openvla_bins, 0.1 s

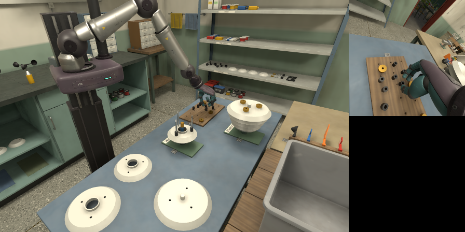R 185 -69 1126, 3 85 52, 99 -9 9, 18, tips 15 30 124, 24 63 125, 7 63 125, -10 41 66, -21 39 59. Base. Camera 577, -3 -86 -51

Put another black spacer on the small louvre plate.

128 130 129 128 128 128 49 128 128 128 128 128 128 128 128 128 128 128 128 128 128 128 128 128 128
